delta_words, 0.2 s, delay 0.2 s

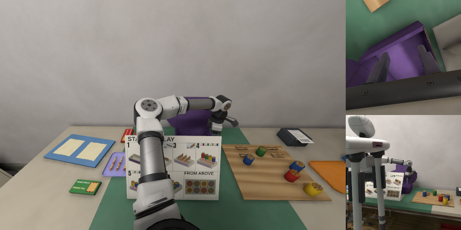R 235 500 478, 0 100 -1, -28 -1 -96, 55. Base. Camera 1481, 0 58 81, 100 0 0

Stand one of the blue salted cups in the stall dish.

R right 0 B502443500
